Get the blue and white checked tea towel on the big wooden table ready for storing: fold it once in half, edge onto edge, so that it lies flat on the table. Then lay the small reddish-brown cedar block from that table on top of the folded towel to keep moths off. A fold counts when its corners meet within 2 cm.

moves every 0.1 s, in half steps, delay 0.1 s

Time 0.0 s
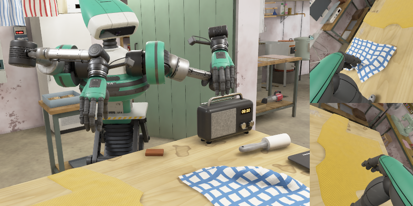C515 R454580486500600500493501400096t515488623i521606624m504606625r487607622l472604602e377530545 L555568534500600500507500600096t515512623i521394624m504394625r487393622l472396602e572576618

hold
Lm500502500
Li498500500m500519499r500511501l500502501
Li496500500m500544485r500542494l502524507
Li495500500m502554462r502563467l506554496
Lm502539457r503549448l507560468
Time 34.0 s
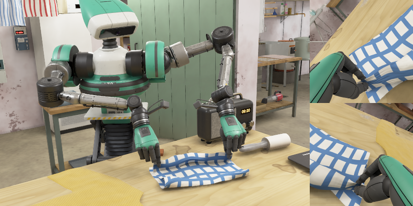C515 R496625500520598504517500401000t514535625i517550625m506545564r490543556l478542551e399568542 L559624510500600500483500599000t515463625i517448626m506455563r490457556l478458551e574531604

R502518494i501488496e504524505 L502518494
R501522491t502513496i502487495 L502518494
R499522494t502515495i503485494m500500499l501500500 L500514493
R498522496t502518494i503485493 L501510496
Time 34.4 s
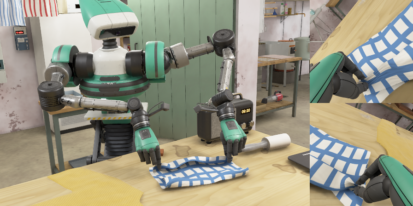C515 R497626499521598503517500401000t515534625i518548625m506545563r490543556l478542551e400571543 L559628509500600500483500599000t515463625i517448626m506455563r490457556l478458551e575534602

Rt502519493i503484492
Rt502521493i503482492
Rt502518494i503484493l500500499
Rt502516495i503486494
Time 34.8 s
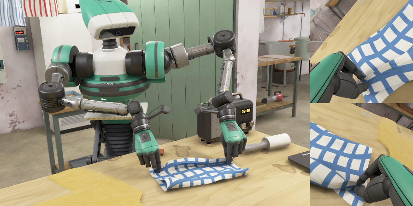C515 R496629498520598504517500401000t515534625i518547624m506545563r490543556l478542551e400572543 L559628509500600500483500599000t515463625i517448626m506455563r490457556l478458551e575534602

Rt501511497i501492497
R500500500
R500502500l500500501 L500502497
R500504500m500500501
R500504500 L500502500
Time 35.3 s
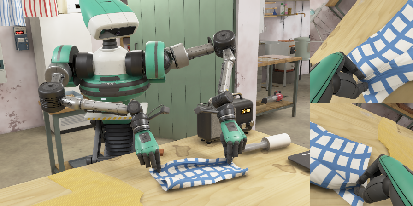C515 R496629498520598504517500401000t514533625i517548625m506545563r490543556l478542551e400572543 L559628508500600500483500599000t515463625i517448626m506455563r490457556l478458551e575534602

R500504500
Rt502512497i502490496
Rt502514496i502488495
R500504500t502516495i502487494m500500499
Rt502517494i503485493l501500500
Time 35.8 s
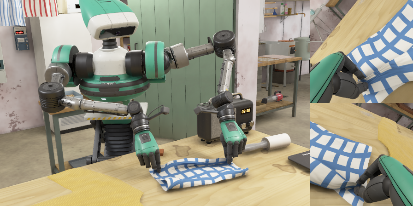C515 R496629498520598504517500401000t515534625i519548625m506545563r490543556l478542551e400572543 L559628509500600500483500599000t515463625i517448626m506455563r490457556l478458551e575534602

Rt502519493i503483492
Rt502520493i502481491
Rt502520493
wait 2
R500496497504500501500
R500486497509500501500
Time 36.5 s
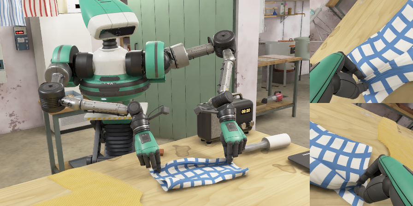C515 R496629498520598504517500401000t514534625i517548625m506545563r490543556l478542551e400572543 L559628509500600500483500599000t515463625i517448626m506455563r490457556l478458551e575534602

R500476500513500502500
R499468504518500503500t502515495i503487494 L500502500
R500468507524500505500t501511497i501491496
R500472510528500505500
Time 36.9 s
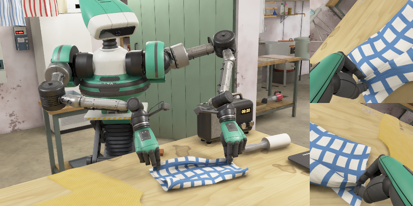C515 R496624499518597516517513402000t514534625i517549625m506545563r490543556l478542551e401569542 L559628509500600500483500599000t515463625i517448626m506455563r490457556l478458551e575534602

R499476512530500506500i502490496
R498476513528500505500m500500501e518480498
R498480513525500503500e516476499
R498484510519500504500e513478499
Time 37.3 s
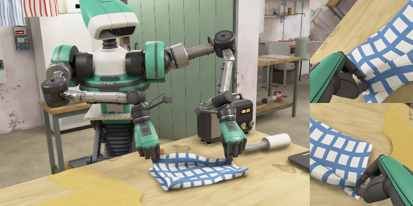C515 R495619503515592535516533407000t514534625i517549625m506545563r490543556l478542551e405565542 L559628509500600500483500599000t515463625i517448626m506455563r490457556l478458551e575534602

R498490506510500502500e508486499
R499498502504500501500
hold
hold
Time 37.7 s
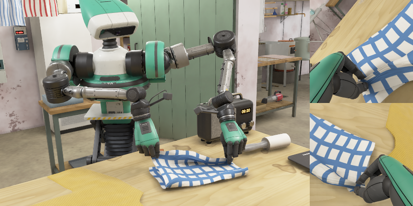C515 R495618503514591540516537409000t514534625i517549625m506545564r490543556l478542551e406563542 L559628509500600500483500599000t515463625i517448626m506455563r490457556l478458551e575534602

hold
hold
R497500498
R492500497
R488500496
